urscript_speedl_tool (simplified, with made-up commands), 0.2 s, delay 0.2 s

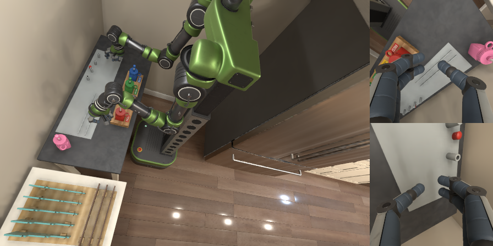R -194 1071 967, -42 90 12, -89 -43 14, 22, tips 0 -20 146, 12 19 147, -12 19 147. L -138 911 401, 2 100 1, -87 2 -49, 22, tips 0 20 145, 12 -19 146, -12 -19 147. Base. Camera 2012, 30 85 43, 94 -33 0

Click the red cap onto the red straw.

right: speedl(in_tool([0.072, 0.042, 0.027, 0.18, -0.11, 1.59]), a=5)
right: rq_move(210)
right: set_thumb([0.000, 0.000, 0.000])
right: set_index([0.000, 0.000, 0.000])
right: set_middle([0.000, 0.000, 0.000])
left: speedl(in_tool([0.055, 0.058, -0.084, -0.03, 0.00, -0.03]), a=5)
left: rq_move(210)
left: set_thumb([0.000, 0.005, 0.000])
left: set_index([0.000, 0.000, 0.000])
left: set_middle([0.000, 0.000, 0.000])
set_base([0.000, 0.000, 0.00])
